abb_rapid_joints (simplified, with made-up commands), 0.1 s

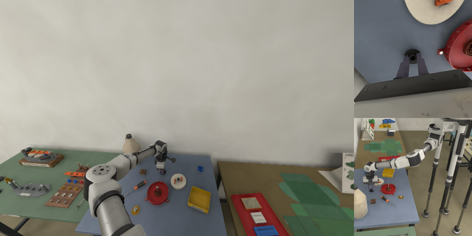R joints -49 86 110 81 -89 -69 61, 801 94 20, 0 0 -100, -100 7 0, 20. Torso joints 668. Base. Camera 261 -1 748, 87 -1 -49, -1 -100 0
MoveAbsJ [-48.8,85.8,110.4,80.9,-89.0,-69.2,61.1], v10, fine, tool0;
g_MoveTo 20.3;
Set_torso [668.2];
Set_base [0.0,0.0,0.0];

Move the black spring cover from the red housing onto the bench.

MoveAbsJ [-48.6,85.2,111.0,80.3,-88.8,-68.7,61.2], v60, fine, tool0;
g_MoveTo 0.1;
Set_base [-0.1,0.1,0.0];
